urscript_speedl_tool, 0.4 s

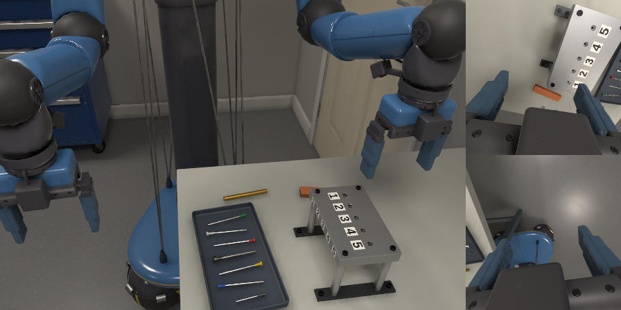R -256 437 387, 0 100 0, -98 0 -21, 94. L 274 398 490, 0 100 0, -98 0 -21, 94. Camera 595, 1 61 79, 100 -1 0

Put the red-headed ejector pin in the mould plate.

speedl(in_tool([0.000, 0.000, 0.001, 0.00, 0.00, 0.00]), a=5) # right
rq_move(0) # right
speedl(in_tool([-0.004, 0.025, 0.016, 0.00, 0.00, -0.09]), a=5) # left
rq_move(109) # left
